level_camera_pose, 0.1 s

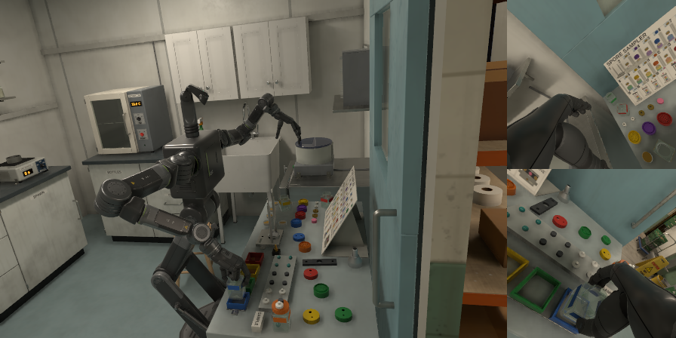R -143 771 1067, 0 100 0, 97 0 -23, 49, tips 16 14 125, 24 78 125, 6 78 125, -10 43 56, -22 42 51. L 138 463 1876, 0 100 0, -97 0 23, 96, tips 15 12 123, 21 -106 124, 4 -106 125, -13 -107 122, -28 -104 102. Base. Camera 867, -3 32 95, 99 10 0
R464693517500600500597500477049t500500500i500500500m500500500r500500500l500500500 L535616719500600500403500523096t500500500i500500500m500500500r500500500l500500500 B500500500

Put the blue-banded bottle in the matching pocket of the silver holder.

R464693517500600500597500477034t501514498i499492499m501493499r500499500 L534616719500600500403500523096
